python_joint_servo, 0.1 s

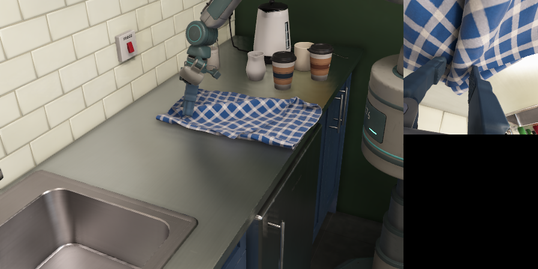R joints 18 58 83 26 31 -41, 698 -153 939, 24 16 -96, -6 99 15, 50. Torso joints 334. Camera 649 1140 1564, 1 -88 -48, -100 2 -5
arm.servo_j([0.307, 1.009, 1.442, 0.447, 0.548, -0.716])
arm.gripper.move(0.050)
torso.move(0.334)

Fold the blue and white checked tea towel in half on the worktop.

arm.servo_j([0.308, 1.016, 1.437, 0.449, 0.547, -0.719])
